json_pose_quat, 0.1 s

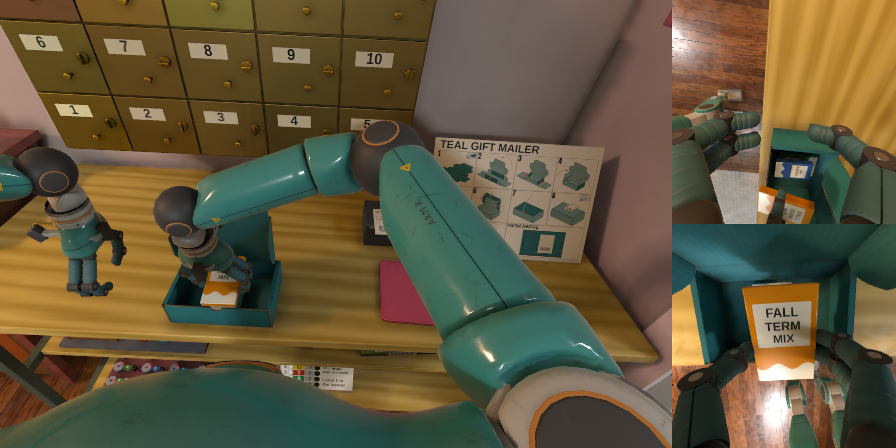R 460 105 108, 23 -2 -97, -8 -100 0, 63, tips 0 -40 145, 12 40 147, -12 40 147. L 461 309 132, 0 0 -100, 100 0 0, 46, tips 0 32 130, 12 -31 130, -12 -31 130. Base. Camera 19 -77 651, 75 -7 -66, -6 -100 4
{"right": {"position": [0.460, 0.105, 0.108], "rotation": [0.007, 0.992, -0.041, 0.116], "gripper": 0.063, "thumb": [0.000, -0.040, 0.145], "index": [0.012, 0.040, 0.147], "middle": [-0.012, 0.040, 0.147]}, "left": {"position": [0.461, 0.309, 0.132], "rotation": [0.001, -0.709, -0.706, -0.002], "gripper": 0.046, "thumb": [0.000, 0.032, 0.130], "index": [0.012, -0.031, 0.130], "middle": [-0.012, -0.031, 0.130]}, "base": [0.000, 0.000, 0.000]}

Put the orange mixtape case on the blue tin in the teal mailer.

{"right": {"position": [0.475, 0.117, 0.108], "rotation": [0.004, 0.991, -0.043, 0.123], "gripper": 0.048, "thumb": [0.000, -0.029, 0.144], "index": [0.012, 0.030, 0.146], "middle": [-0.012, 0.031, 0.146]}}
